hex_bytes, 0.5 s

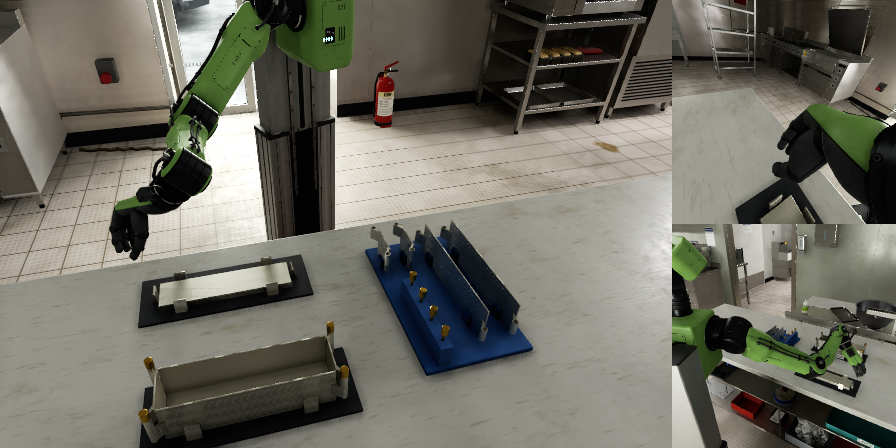R -406 573 685, -26 91 -31, -82 -4 56, 21, tips 15 29 124, 21 65 125, 4 65 125, -12 65 122. Base. Camera 712, 0 60 80, 100 0 0

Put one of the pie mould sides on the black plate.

7F97EF800800800800C80800800800800800800800800800800800800800800B73
